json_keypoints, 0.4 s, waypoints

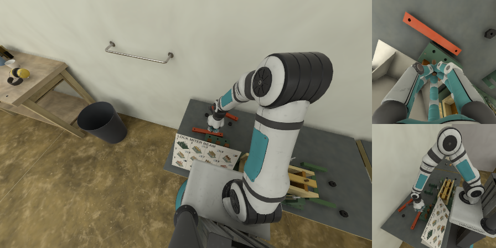R 458 146 177, 1 0 -100, -32 -95 0, 5, tips 0 -9 146, 10 -3 146, 7 9 147, -6 9 146, -10 -2 146. Base. Camera 7 207 949, 48 14 -86, 29 -96 0
{"arm": {"points": [456.9, 145.9, 296.5, 461.7, 157.6, 176.5, 453.8, 134.0, 176.5], "thumb": [0.0, -9.0, 146.1], "index": [9.8, -2.9, 146.0], "middle": [6.5, 9.0, 146.7], "ring": [-6.4, 9.0, 146.2], "little": [-9.5, -2.2, 146.3]}, "base": [0.0, 0.0, 0.000]}

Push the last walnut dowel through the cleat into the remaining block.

{"arm": {"points": [457.1, 145.6, 372.9, 466.3, 171.8, 252.9, 448.5, 118.8, 253.0], "thumb": [0.0, 20.2, 122.2], "index": [-26.9, 8.6, 110.6], "middle": [-17.6, -24.0, 108.4], "ring": [16.9, -22.9, 109.1], "little": [28.4, 8.7, 109.4]}, "base": [-0.2, 0.2, 0.000]}
